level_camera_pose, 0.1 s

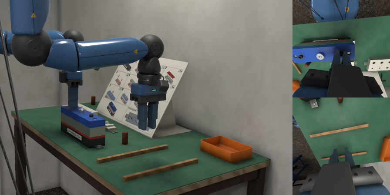R 16 305 1053, 0 100 0, 81 0 59, 23. L -247 309 1293, 0 100 0, -35 1 94, 12. Base. Camera 415, 1 21 98, 100 -4 0
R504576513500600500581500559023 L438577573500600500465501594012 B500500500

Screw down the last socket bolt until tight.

L438577574500600500465501594027
